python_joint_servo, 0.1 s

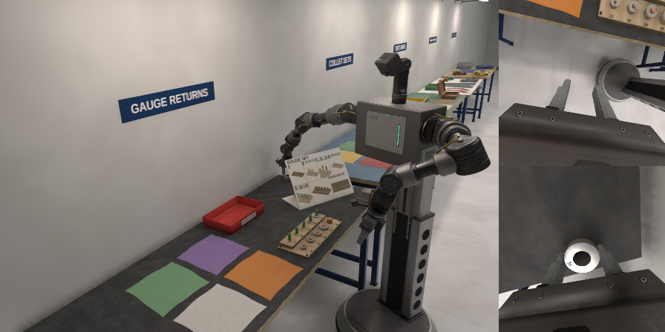R joints 18 78 -127 40 23 36 94, 71 -837 25, 0 1 -100, 30 -96 -1, 56. L joints 99 44 -123 111 -43 -1 85, 502 231 213, 12 -32 -94, -94 -35 0, 42. Torso joints 925. Base. Camera 1478 1082 985, -47 -81 -34, -86 51 -5
right.servo_j([0.310, 1.355, -2.215, 0.700, 0.397, 0.623, 1.644])
right.gripper.move(0.056)
left.servo_j([1.725, 0.760, -2.139, 1.944, -0.754, -0.026, 1.477])
left.gripper.move(0.042)
torso.move(0.925)
base.move(0.000, 0.000, 0.000)

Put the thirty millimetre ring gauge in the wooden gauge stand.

right.servo_j([0.527, 1.507, -2.158, 0.927, 0.070, 0.595, 1.346])
right.gripper.move(0.049)
left.servo_j([1.725, 0.764, -2.140, 1.945, -0.753, -0.027, 1.474])
